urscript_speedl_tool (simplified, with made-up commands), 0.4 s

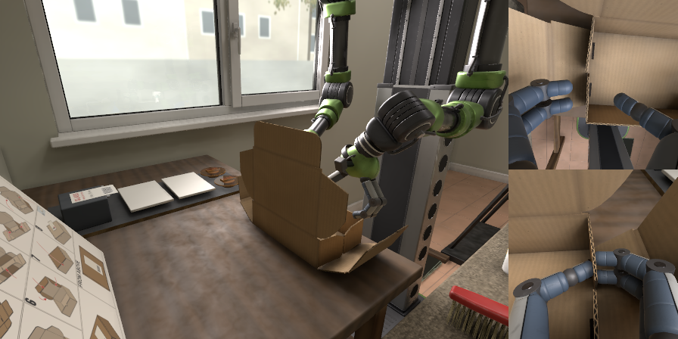R 28 367 716, -72 50 -47, -58 -7 81, 0, tips 0 -6 129, 12 8 130, -12 8 128. L 203 303 550, -18 98 -12, -58 0 82, 46, tips 0 32 129, 12 -31 130, -12 -31 130. Base. Camera 410, -1 34 94, 100 2 0

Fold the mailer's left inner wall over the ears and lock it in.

right: speedl(in_tool([0.000, 0.000, 0.000, 0.00, 0.00, 0.00]), a=5)
right: rq_move(255)
right: set_thumb([0.000, 0.000, 0.000])
right: set_index([0.000, 0.000, 0.000])
right: set_middle([0.000, 0.000, 0.000])
left: speedl(in_tool([0.071, -0.141, -0.069, -0.29, 0.17, -0.09]), a=5)
left: rq_move(162)
left: set_thumb([0.000, 0.000, 0.000])
left: set_index([0.000, 0.000, 0.000])
left: set_middle([0.000, 0.000, 0.000])
set_base([0.000, 0.000, 0.000])
